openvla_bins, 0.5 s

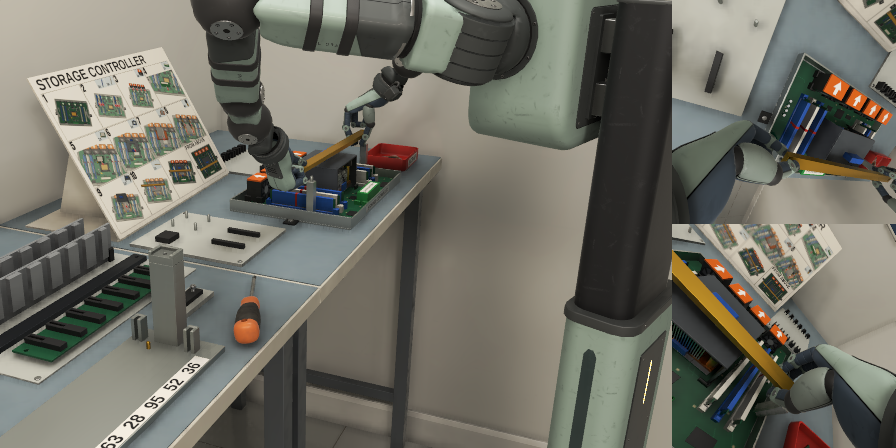R 47 -176 1579, -4 94 35, -90 -19 39, 6, tips 13 31 104, 21 49 105, 5 49 106, -8 34 56. L -62 -103 1344, 55 -18 81, 14 -94 -30, 0, tips 13 -35 104, 13 -51 105, 6 -38 53, -8 -36 48. Base. Camera 481, 2 -93 -36

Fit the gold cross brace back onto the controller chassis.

128 130 129 128 128 128 12 128 128 128 127 127 128 128 128 128 128 128 128 127 130 129 121 134 113 1 128 128 128 128 128 128 128 128 128 128 128 128 128 128 128
